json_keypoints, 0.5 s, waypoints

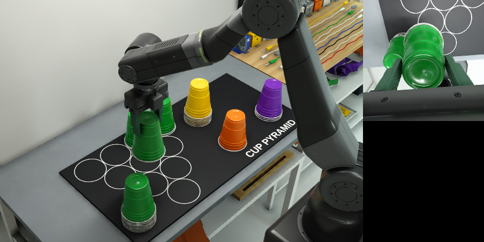R 557 158 285, 0 0 -100, 0 -100 0, 67. Base. Camera -198 806 1143, 53 -55 -65, -70 -71 2
{"arm": {"points": [557.2, 158.0, 405.4, 556.7, 201.6, 285.5, 556.8, 115.1, 285.2]}, "base": [0.0, 0.0, 0.000]}

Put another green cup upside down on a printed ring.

{"arm": {"points": [641.6, 17.7, 313.0, 640.8, 59.9, 193.1, 640.9, -23.8, 192.9]}}
